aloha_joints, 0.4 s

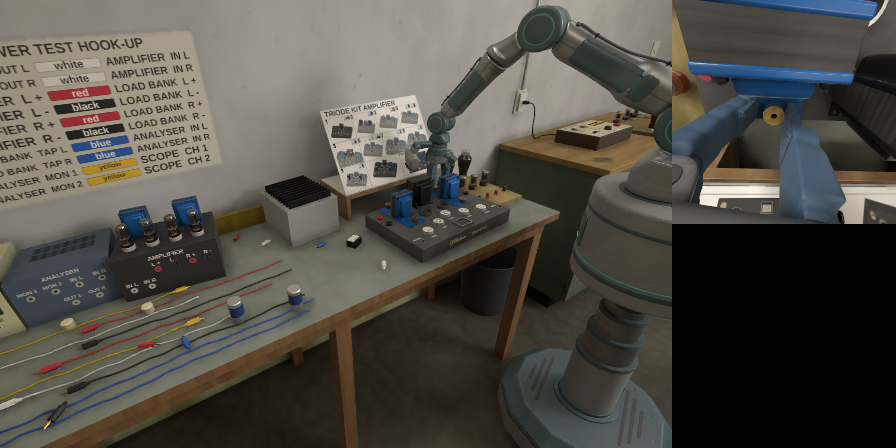R joints 0 53 88 6 37 24, 659 12 56, 4 6 -100, 48 88 7, 32. Torso joints 253. Base. Camera 107 1128 589, 61 -63 -49, -74 -67 -7
[0.005, 0.929, 1.530, 0.099, 0.643, 0.414, 0.35, 0.253, 0.000, 0.000, 0.000]

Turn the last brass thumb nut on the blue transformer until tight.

[0.000, 0.932, 1.522, 0.098, 0.689, -0.217, 0.35, 0.253, 0.000, 0.000, 0.000]
